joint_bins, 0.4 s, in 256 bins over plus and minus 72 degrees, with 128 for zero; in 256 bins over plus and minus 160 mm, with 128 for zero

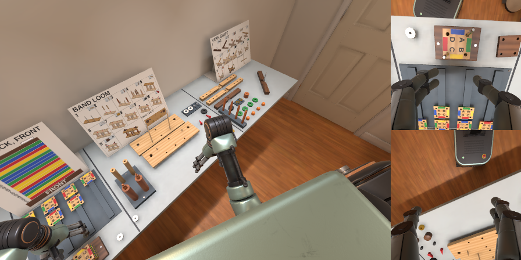R joints -1 -6 116 -6 -115 -93, 393 -216 135, 0 0 -100, 0 100 0, 126, tips 0 -75 146, 12 74 147, -12 74 147. L joints -18 33 115 31 -93 -55, 326 354 76, 0 0 -100, -37 93 0, 64, tips 0 41 146, 12 -40 147, -12 -40 147. Torso joints 887. Base. Camera 120 -27 787, 56 -23 -80, -38 -92 0

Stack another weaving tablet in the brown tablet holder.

128 128 128 128 128 128 255 128 128 128 128 128 128 128 128 128 154 125 97 128 128 111 130 128 128 128 128 128 128 128 128 128 128 128 128 128
